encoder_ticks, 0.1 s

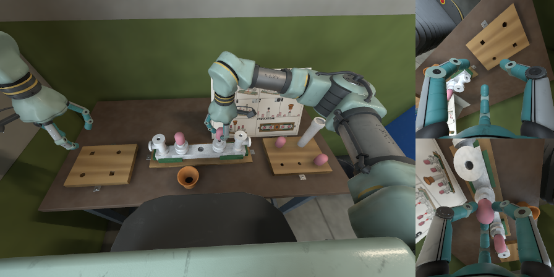R joints 83 24 -83 104 -135 118 88, 470 -68 157, 0 0 -100, -67 74 0, 30, tips 0 -23 146, 20 12 146, -20 11 146. L joints 97 70 -82 117 -127 127 86, 400 371 254, 0 0 -100, 11 99 0, 63, tips 0 40 146, 34 -19 146, -34 -20 146. Torso joints 435. Base. Head -3 53. Camera 100 -1 612, 60 -3 -80, -5 -100 0
2991,2317,1106,3227,510,3387,3046,30,0,-23,146,20,12,146,-20,11,146,3149,2846,1116,3377,607,3494,3026,63,0,40,146,34,-19,146,-34,-20,146,435,0,0,2048,2018,2649

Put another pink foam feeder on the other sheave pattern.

2981,2315,1102,3224,504,3379,3049,15,0,-20,145,17,10,145,-17,10,145,3149,2846,1116,3377,607,3494,3027,62,0,40,146,34,-19,146,-34,-19,146,435,0,0,2048,2019,2649
